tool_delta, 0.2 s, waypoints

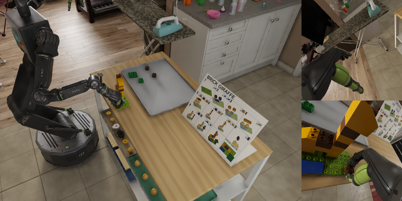R -212 1038 1063, 3 100 1, 100 -3 0, 24, tips 15 28 124, 24 66 125, 7 67 125, -10 43 56, -22 41 51. L -579 735 1827, 0 100 0, -76 0 -65, 96, tips 15 12 123, 21 -106 124, 4 -106 125, -13 -107 122, -28 -104 102. Base. Camera 1070, 0 69 73, 100 0 0

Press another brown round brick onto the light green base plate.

R501503501505500500485t502523493i498488497m499488496r500499500l501499500 L500500500500500500500 B500500500
